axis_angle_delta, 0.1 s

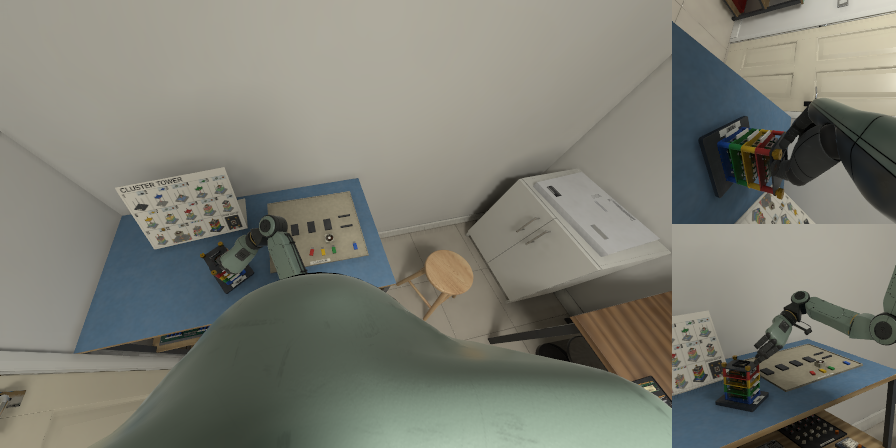R 500 302 159, 45 56 -69, -78 63 0, 12, tips 19 34 149, 21 78 150, 8 52 90, -14 48 80. Base. Camera 98 -14 941, 52 -11 -85, -20 -98 0

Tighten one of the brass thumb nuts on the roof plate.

position: 0.1 0.1 -0.4; rotation: -0.54 -0.82 -0.21 0.1; gripper: 1.1; thumb: 0.0 -0.1 0.0; index: 0.0 0.0 0.0; middle: 0.0 0.0 -0.1; ring: 0.0 0.0 0.0
base: 0.0 0.0 0.0
